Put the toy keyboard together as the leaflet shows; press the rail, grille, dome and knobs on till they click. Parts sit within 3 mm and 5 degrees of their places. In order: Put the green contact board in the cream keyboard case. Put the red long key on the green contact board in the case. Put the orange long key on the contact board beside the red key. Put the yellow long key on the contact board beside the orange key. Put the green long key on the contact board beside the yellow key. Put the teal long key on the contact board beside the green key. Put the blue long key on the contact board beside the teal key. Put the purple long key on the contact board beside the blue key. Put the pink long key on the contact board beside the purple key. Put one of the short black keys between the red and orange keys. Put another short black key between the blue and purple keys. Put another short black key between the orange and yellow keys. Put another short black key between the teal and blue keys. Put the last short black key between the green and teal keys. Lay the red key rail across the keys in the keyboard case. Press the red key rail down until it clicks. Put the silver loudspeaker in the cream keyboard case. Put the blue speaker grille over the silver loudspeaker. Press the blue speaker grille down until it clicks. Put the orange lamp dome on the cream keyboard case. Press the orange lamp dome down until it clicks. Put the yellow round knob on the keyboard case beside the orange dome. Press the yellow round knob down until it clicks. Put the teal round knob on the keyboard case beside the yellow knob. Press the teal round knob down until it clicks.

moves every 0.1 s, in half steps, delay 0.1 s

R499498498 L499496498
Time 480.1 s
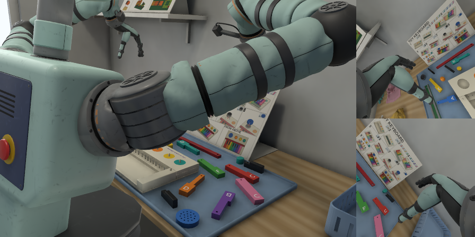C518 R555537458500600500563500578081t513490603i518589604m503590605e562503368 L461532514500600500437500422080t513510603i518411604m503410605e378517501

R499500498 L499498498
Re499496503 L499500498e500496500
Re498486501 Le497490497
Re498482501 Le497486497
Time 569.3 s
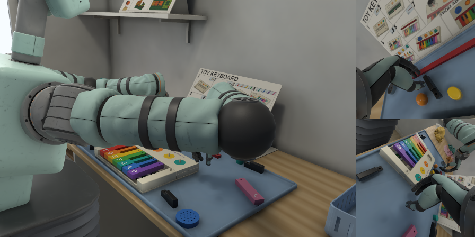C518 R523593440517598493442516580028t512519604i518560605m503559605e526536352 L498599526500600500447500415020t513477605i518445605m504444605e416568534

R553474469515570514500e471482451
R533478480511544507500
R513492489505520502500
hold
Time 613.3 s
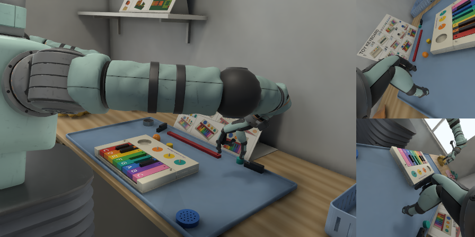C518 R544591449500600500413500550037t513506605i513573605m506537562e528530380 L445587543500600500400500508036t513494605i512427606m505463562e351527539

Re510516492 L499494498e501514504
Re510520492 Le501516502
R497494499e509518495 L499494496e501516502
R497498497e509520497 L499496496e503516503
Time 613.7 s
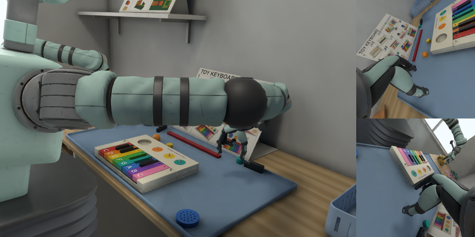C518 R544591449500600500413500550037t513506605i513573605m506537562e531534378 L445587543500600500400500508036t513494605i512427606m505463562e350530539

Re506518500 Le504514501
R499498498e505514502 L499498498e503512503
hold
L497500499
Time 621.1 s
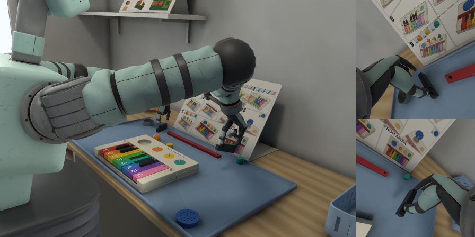C518 R545592470474595485585530544029t513511604i513567605m506538553e528519395 L489605560499600500451500413039t512496605i512425606m505463562e402556543

R442496498492420509500
R441496499492422507500e502512506
R440496497493422504500
R440496497494422502500
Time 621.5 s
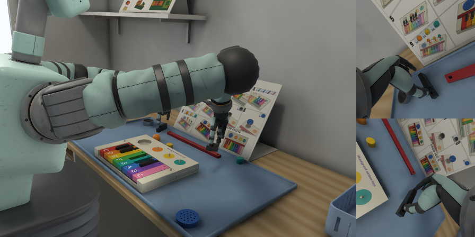C518 R533592469483592466543538582029t513511604i513567605m506538553e529522393 L489605560499600500451500413039t512496605i512425606m505463562e402556543

R441498495496424501500
R441498495499424503500
R442498492503422501500
R441498493505422502500
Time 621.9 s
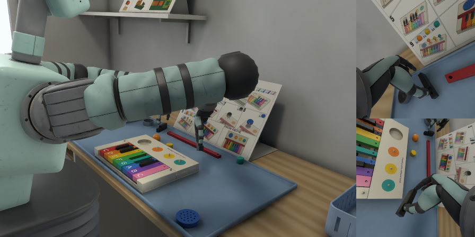C518 R521592469505591460490541591029t513511604i513567605m506538553e530525394 L489605560499600500451500413039t512496605i512425606m505463562e402556543

R442500490506422504500
R442500490506424506500
R442500492507424508500
R444500491508424510500
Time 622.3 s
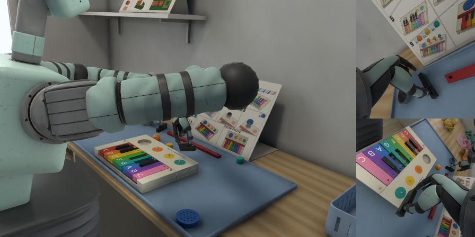C518 R509592468523593473439536571029t513511604i513567605m506538553e531530395 L489605560499600500451500413039t512496605i512425606m505463562e402556543

R446502491506424513500e498526520
R446502491505424515500
R446502491504424518500
R447504493503424520500
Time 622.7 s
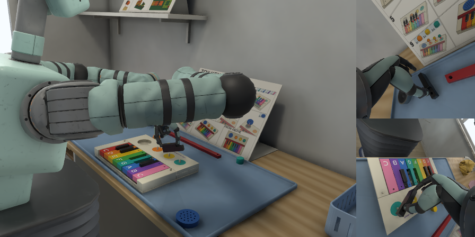C518 R497593467525597493407526526029t513511604i513567605m506538553e531536398 L489605560499600500451500413039t512496605i512425606m505463562e402556543

R449502494499424522500
R449504494496426520500
R447506495494428519500
R452510495491432518500
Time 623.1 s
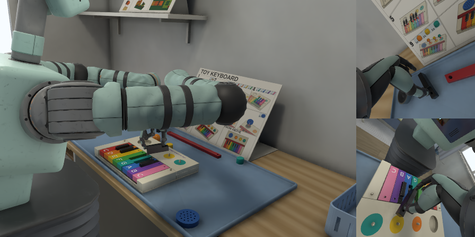C518 R485594466510599503405511470029t513511604i513567605m506538553e528542407 L489605560499600500451500413039t512496605i512425606m505463562e403556543

R465518497493450511500
R480526496496472506500
R492518496
hold
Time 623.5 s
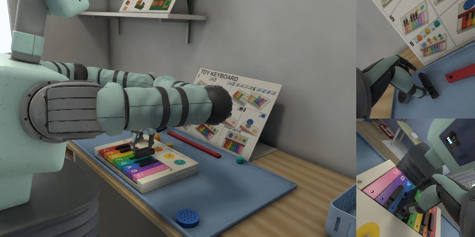C518 R477599465500600500423500436029t513511604i513567605m506538553e523547418 L489605560499600500451500413039t512496605i512425606m505463562e402556543

hold
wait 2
R499498498
hold
R499498498
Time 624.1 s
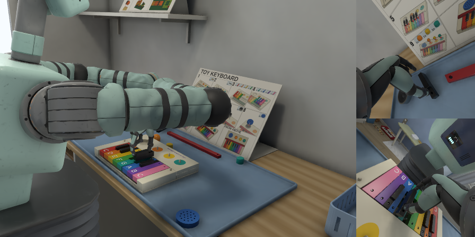C518 R477600465500600500423500436029t513511604i513567605m506538553e523547418 L489605560499600500451500413039t512496605i512425606m505463562e402556543

hold
R499498498
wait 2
R501500497500502500500
R501504497
R499506496500502500500
R499506496
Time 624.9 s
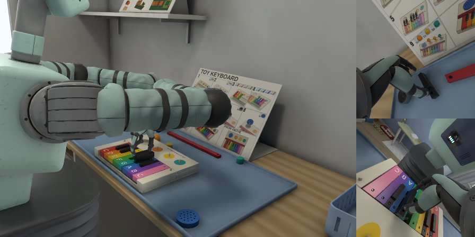C518 R477600466500600499423500436029t513511604i513567605m506538553e523548418 L489605560499600500451500413039t512496605i512425606m505463562e402556543

R499506498
R499506498
hold
hold
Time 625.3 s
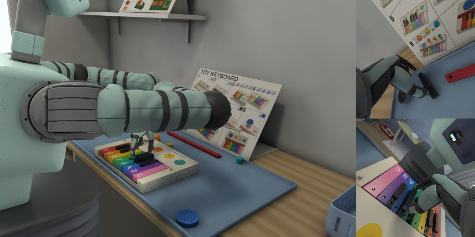C518 R477602465500600499423500437029t513511604i513567605m506538553e523550418 L489605560499600500451500413039t512496605i512425606m505463562e402556543

R499498498
hold
L499498498
R499502496 L497506497502500499500
R499506496 L497514497
R499508498 L497516497
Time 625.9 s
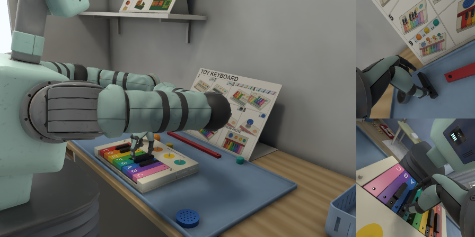C518 R477603465500600499423500437029t513511604i513567605m506538553e523550418 L489607560500600500451500413039t512496605i512425606m505463562e402556543

R499508498499500503500t501513498i501487498 L499514498499500498500t500498500i500501500
R499504498t500504500i500496500 L499506498t500496500i500504500
Rt500499500i500501500
Rt500499500i500501500 Lt500496500i500504500
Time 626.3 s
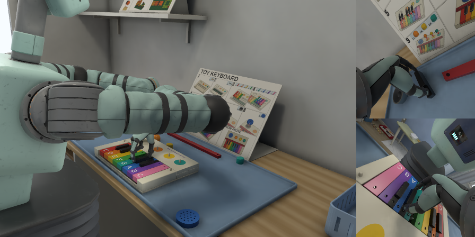C518 R477605465499600499423498437030t513511604i513567605m506538553e523552418 L489610560501600500451500413036t512494605i512427606m505463562e402558542

Rt500498500i500502500 Lt500497500i500504500
Rt500498500i500502500 Lt500497500i500504500
Rt500496500i500504500 Lt500497500i500504500
Rt500496500i500503500 Lt500496500i500505500
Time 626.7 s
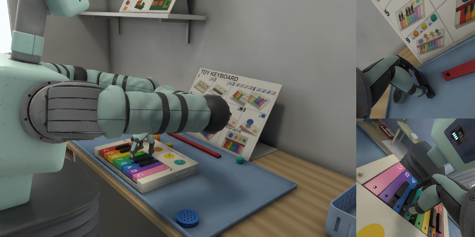C518 R477605465499600499423498437033t513508604i513570605m506538553e523552418 L489610560500600500451500413031t512491605i512431606m505463562e402558542

Rt500496500 Li501504500
Lt501490499i501510499m500500498
Lt502484498i502515498m500500497
Rt500501500 Lt501484498i501516497
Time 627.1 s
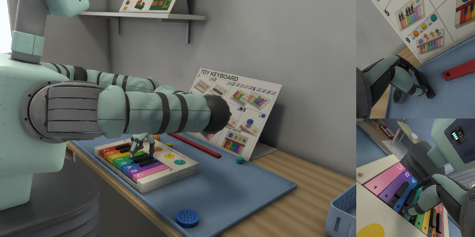C518 R477605465499600499423498437038t513505604i513572605m506538553e523552418 L489610560500600500451500413029t512490605i513433606m505463562e402558542

L499492498t501482497i501518496m500500497
R499490496 L499474498m500500497
R499480496 L498454494500502500500i502517497
R499464498m500499503 L497434484497514503500m500500497
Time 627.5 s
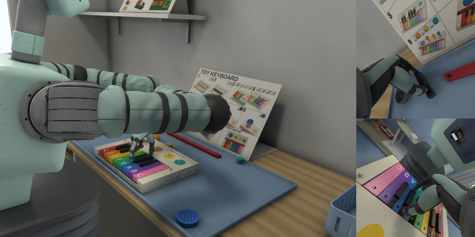C518 R477604465499600499423498437037t513505604i513572605m506538553e523551418 L489607560500600500451500413028t513489604i512434605m505463558e402557543

R501450497501504497500m500498506 L495424472492528507500
R511438496506522492500m500498506 L493444456487548511500
R523436494508540487500m500499506 L491472444484564516500m500500498
R535456492510556480500m500500504 L491488436484570520500
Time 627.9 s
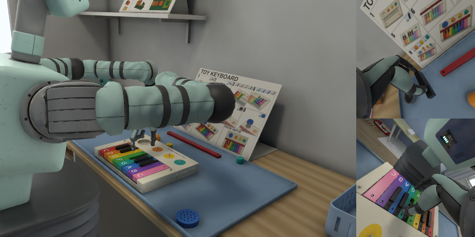C518 R478595465502600501418502443036t513506604i513572605m506536558e525544415 L488595554495600495434493425028t513489604i513434605m505463555e399551544

R542478492511566475500m500501503e522464442 L492490433486572520500
R542488492506570475500 L493492430490572520500m500499498
R542490494502572476500 L491492431494574521500
R543492496500572477500 L491492429496574518500
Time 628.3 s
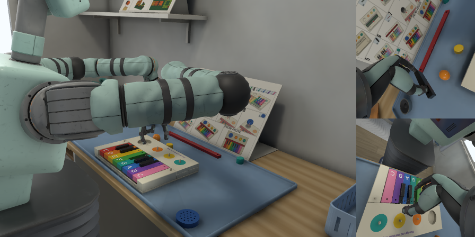C518 R489588464523597501403523494036t513506604i513572605m506537562e529535403 L485593539474596495406474477028t513489604i513434605m505463553e400550544

R544492498497572480500 L489494430498574518500
R546494497495574485500 L488494428501574515500
R547494497495576487500 L488494428502574512500
R549496496495576491500 L486496429503576508500
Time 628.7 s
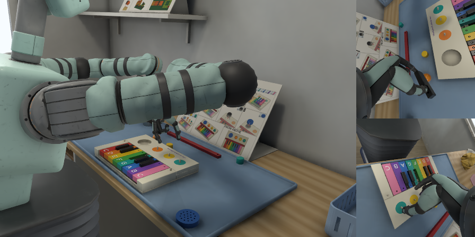C518 R499587463531593482418536545036t513506604i513572605m506537562e530529396 L482592524465593513412462530029t513489604i513434605m505462552e406550542

R549496496496574495500 L484496429501574504500
R549498496502576499500 L485498431499574503500
R549500496507576502500 L483498432497574499500
R551502493510574503500 L483500432493574498500
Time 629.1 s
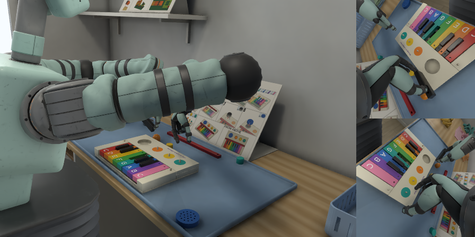C518 R510587462518592466457538582036t513506604i513572605m506537562e530524390 L480592509476592532443460572029t513489604i513434605m505462552e412552540

R550502491514574504500e500492458 L482500434490574497500
R550502491520574502500 L482502434487574498500
R548502492523574499500 L483502436483572499500
R545504491521572495500 L485502437481570500500
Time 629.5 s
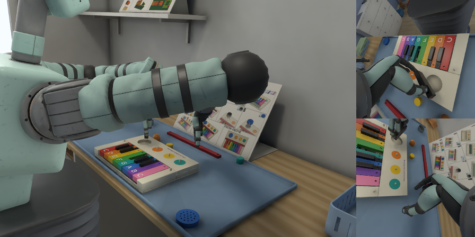C518 R521589461497596473509527596036t513506604i513572605m506537562e530523380 L477593495497595532491468594029t513489604i513434605m505462552e416556537

R545506489523572492500 L486504439478570503500e533530472
R542504492521568488500 L486506441477572508500e540526468
R538504493519562487500 L486506441476570510500
R530504494517550488500 L487508443477566514500
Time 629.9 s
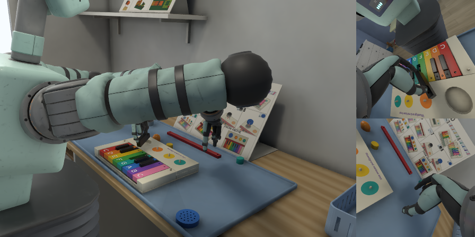C518 R530590459494599490553512584036t513506604i513572605m506537562e530522373 L475594483507598517537482591028t513489604i513434605m505462552e423562532

R520502495511538490500 L488510447481560513500
R509498497506522494500 L492518463488542508500
L495526480496524506500
R496496501 L496518493499510503500
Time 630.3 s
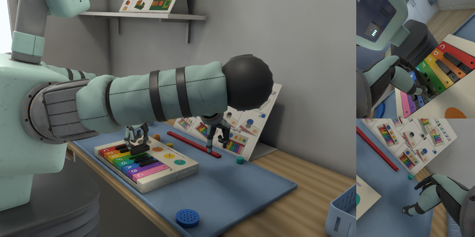C518 R536591459499600500575500566036t513506604i513572605m506537562e530523373 L473597471501600501573498568028t513489604i513434605m505462552e432563524

hold
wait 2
L497498499
hold
hold
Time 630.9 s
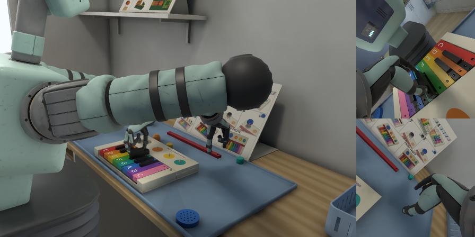C518 R535591459499600500575500566036t513506604i513572605m506537562e530523373 L472600470500600500576499564028t513489604i513434605m505462552e433564523

R496496501
hold
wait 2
L496496501501500502500
L497498503503502503500
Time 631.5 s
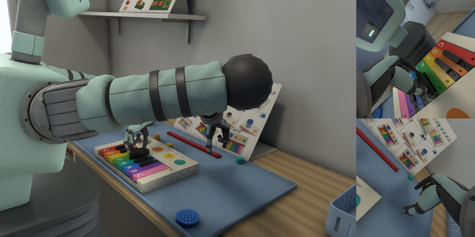C518 R535591459499600500575500566036t513506604i513572605m506537562e530523373 L472600470500600500576499565028t513489604i513434605m505462552e433564523

L497498503504502505500
L496498501504502505500
L498500501
L498506501
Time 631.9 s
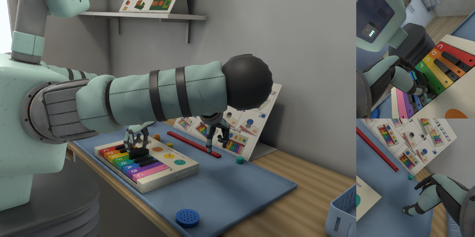C518 R535591459499600500575500566036t513506604i513572605m506537562e530523373 L472600471497600503577501564028t513489604i513434605m505462552e434563522

L497508499
L496506499
hold
L498498501
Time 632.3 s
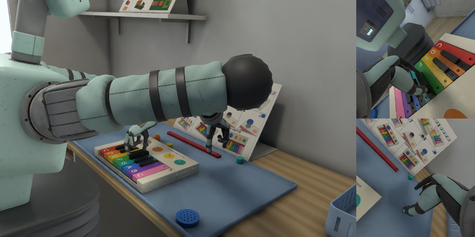C518 R535591459499600500575500566036t513506604i513572605m506537562e530523373 L472602471497600503577501563028t513489604i513434605m505462552e434564522

hold
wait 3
L496498501
hold
hold
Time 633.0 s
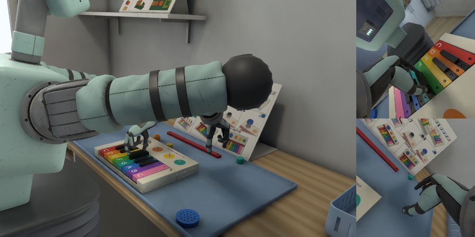C518 R535591459499600500575500566036t513506604i513572605m506537562e530523373 L472602471497600503577501563028t513489604i513434605m505462552e434564522

hold
Ri500501500m500500501
Rt500497500i501505500m499500510
Rt500491500i503511500m498512529
Rt500486500i504513500m498531540
Rt500486498i504512498m499549533
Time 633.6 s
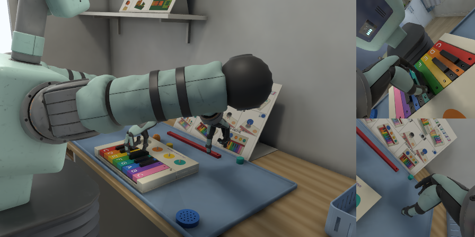C518 R535591459499600500575500566046t513501605i514580606m504540580e530523373 L472602471497600503577501563028t513489604i513434605m505462552e434564522

Rt500491499i503507499m500539517
Rm500528503
hold
hold
